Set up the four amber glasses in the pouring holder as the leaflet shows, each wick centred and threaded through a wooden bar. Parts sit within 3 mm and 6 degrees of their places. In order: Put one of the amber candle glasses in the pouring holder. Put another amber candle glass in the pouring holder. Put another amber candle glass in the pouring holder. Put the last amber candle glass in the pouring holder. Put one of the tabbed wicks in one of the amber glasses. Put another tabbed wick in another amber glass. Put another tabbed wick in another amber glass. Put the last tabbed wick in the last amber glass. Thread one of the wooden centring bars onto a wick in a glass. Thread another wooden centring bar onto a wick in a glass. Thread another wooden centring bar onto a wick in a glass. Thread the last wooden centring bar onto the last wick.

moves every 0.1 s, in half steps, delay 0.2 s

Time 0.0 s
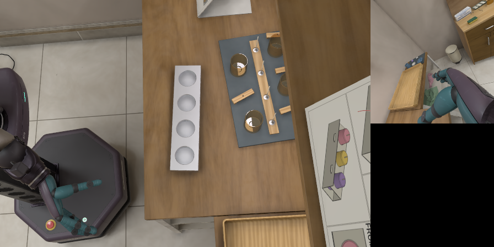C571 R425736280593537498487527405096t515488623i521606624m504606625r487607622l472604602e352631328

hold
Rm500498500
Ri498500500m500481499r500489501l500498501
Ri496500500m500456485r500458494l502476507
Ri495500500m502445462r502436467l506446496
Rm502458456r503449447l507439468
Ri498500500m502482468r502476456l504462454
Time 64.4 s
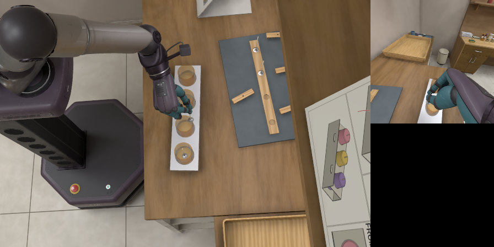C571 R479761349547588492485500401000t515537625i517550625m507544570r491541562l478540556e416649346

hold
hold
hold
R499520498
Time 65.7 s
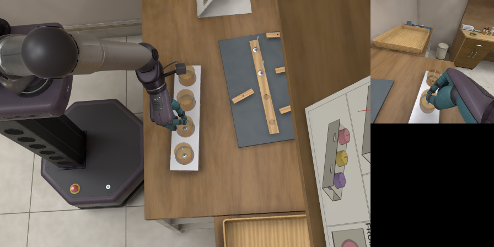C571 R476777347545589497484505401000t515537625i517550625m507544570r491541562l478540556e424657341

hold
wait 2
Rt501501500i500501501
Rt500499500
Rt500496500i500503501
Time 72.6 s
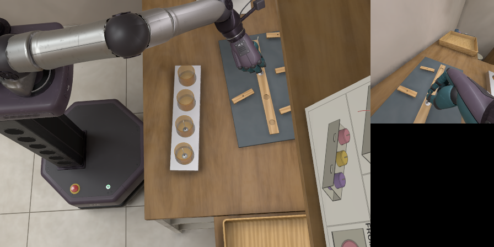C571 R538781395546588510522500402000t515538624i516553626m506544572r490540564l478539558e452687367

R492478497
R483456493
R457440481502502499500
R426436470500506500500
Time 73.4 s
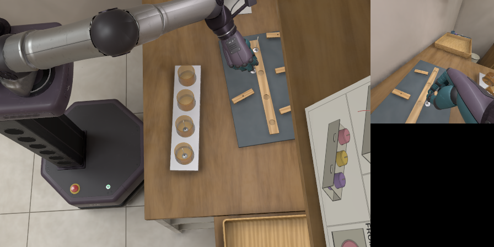C571 R530771391546588509520500402000t515539624i516553626m506544571r490540563l478539557e446676363

R369464445501514502500e434428462
R367470446501514502500e431432466
R367472446500514500500
R367478446498512501500
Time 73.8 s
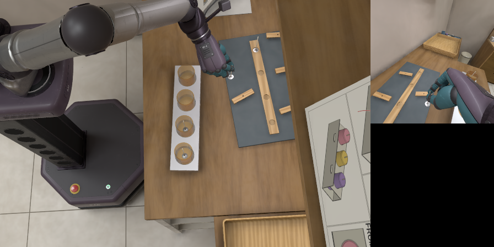C571 R510765383547588507514500401000t515539624i516552626m506544571r490540563l478539557e436663356

R370484447498510501500
R378492450501510502500
R401502460
R428512469
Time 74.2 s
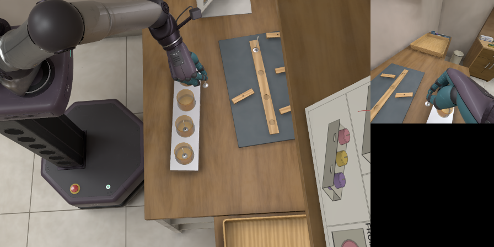C571 R490761375547588503507500400000t515539624i516552626m506544571r490540563l478539557e425653353

R458512483
hold
R489502496
R495500498t501503499m500500499r500501499l501501499
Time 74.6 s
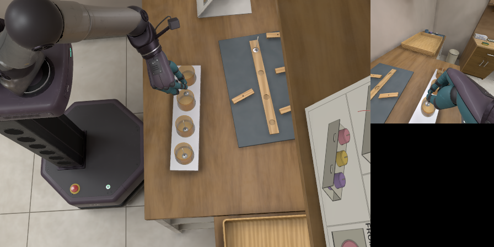C571 R477762370547588503504501400000t515539624i516552626m506544571r490540563l478539557e419648352

hold
hold
R499520498497500499500
R499542498e545536495
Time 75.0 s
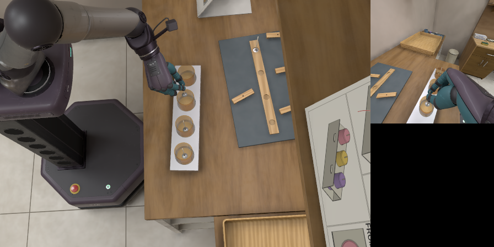C571 R476762369547588502504501400000t515539624i516552626m506544570r490541563l479540557e418648352

R500562500495500498500e563554497
R498572501e570562500
R498568501495500498500
R496560500496500497500
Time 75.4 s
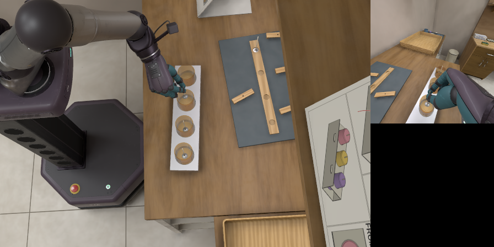C571 R476767369547588501504499400000t515539624i516552626m506544570r490541562l479540557e423652351

R497546499
R497534499
hold
hold
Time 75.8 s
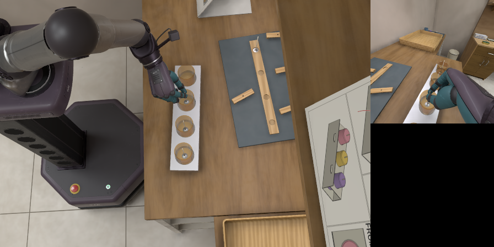C571 R476777369548588499504497400000t515539624i516552626m506544570r490541562l479540557e433661352

R497502499
hold
hold
Rt501502499i501498499
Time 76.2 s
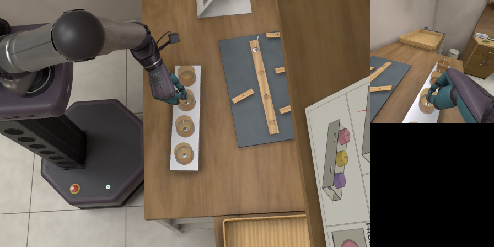C571 R476780369548588499504497400000t515539624i516552626m506544570r490541562l479540557e434663353

Rt500501500i500499500
Rt500499500i500501500
Rt500497500i499503500
Rt500495500i499505500
Rt500491500i498515500m500500502r500500502l500499501
Ri498516500m500500503l500500502
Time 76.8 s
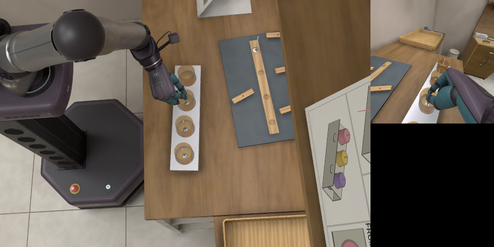C571 R476780369548588499504497400000t515537624i517552626m506544570r490541562l479540557e435663353

Rt500498500i499510499m500500503r500500502l500500502
Ri500501499r500500502l500500502
Rm500500501
Rr500499501
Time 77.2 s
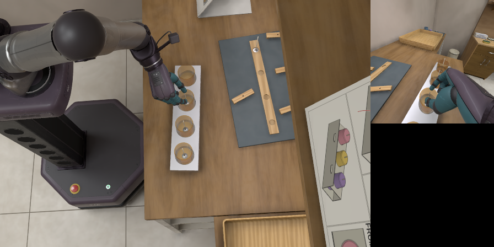C571 R476780369548588499504497400011t515529624i515565626m506544573r490541564l479540558e435663353

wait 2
R500474500
R504450504t500498500i500501500
R522438522500498500500
R547442544500494500500
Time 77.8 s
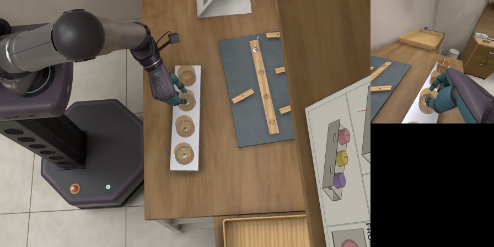C571 R476779369548588499504497400008t515531624i515563625m507544574r490540566l478540559e434662353

R575454568500488500500
R594464584501484502500e522514525
R604474595503480501500
R608482598503478501500
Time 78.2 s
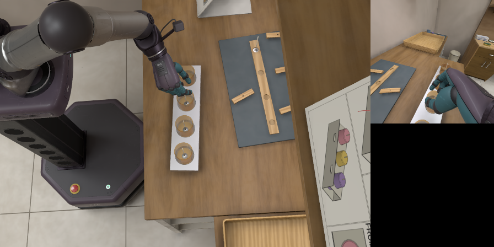C571 R484770376548588501507497400010t515529624i515564625m507544574r490540566l478540559e431658356

R611488599503478501500
R613492600503478501500
R613496600503478501500
R612502598502478499500
